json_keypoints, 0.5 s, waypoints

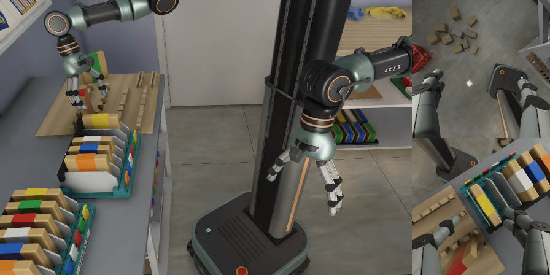R 435 -347 183, -11 32 -94, 89 46 6, 79, tips 0 -49 146, 12 47 147, -12 47 147. L 205 308 221, 16 16 -98, 21 -97 -12, 126, tips 0 75 145, 12 -74 147, -12 -74 147. Base. Camera 621 559 741, -43 -63 -65, -82 57 0
{"right": {"points": [448.1, -385.4, 295.9, 391.2, -369.3, 180.4, 478.9, -323.9, 185.9], "thumb": [0.0, -48.9, 146.1], "index": [11.5, 47.1, 147.1], "middle": [-11.5, 47.2, 147.1]}, "left": {"points": [185.8, 289.6, 338.4, 220.1, 237.6, 212.5, 189.0, 379.2, 230.2], "thumb": [0.0, 75.1, 145.4], "index": [11.5, -74.1, 146.5], "middle": [-11.5, -74.1, 146.5]}, "base": [0.0, 0.0, 0.000]}

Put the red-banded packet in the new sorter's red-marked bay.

{"right": {"points": [402.2, -452.7, 292.1, 368.9, -367.6, 185.4, 497.8, -436.0, 190.6], "thumb": [0.0, -74.4, 145.1], "index": [11.5, 71.1, 146.1], "middle": [-11.5, 71.2, 146.1]}, "left": {"points": [185.1, 288.8, 338.7, 219.5, 236.8, 212.8, 188.4, 378.5, 230.6]}}
